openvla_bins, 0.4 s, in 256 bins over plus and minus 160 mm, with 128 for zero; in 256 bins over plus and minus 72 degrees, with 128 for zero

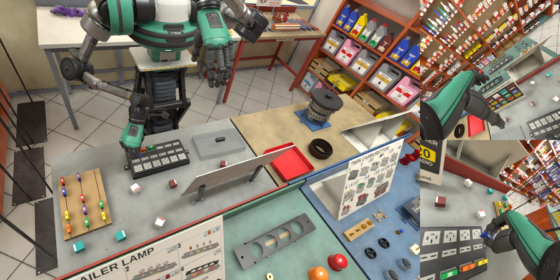R -298 57 908, -20 65 73, -13 72 -68, 4, tips 15 37 124, 23 56 125, 6 55 125, -10 41 57, -22 41 52. L -17 -186 589, -19 65 74, -45 -73 52, 96, tips 15 12 123, 21 -106 124, 4 -106 125, -13 -107 122, -28 -104 102. Base. Camera 871, 19 -65 -74

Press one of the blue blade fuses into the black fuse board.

174 92 178 137 97 92 0 128 128 128 128 128 128 128 128 128 128 129 127 128 128 128 128 128 128 128 128 128 255 128 128 128 128 128 128 128 128 128 128 128 128 128 128 128 128 128 128
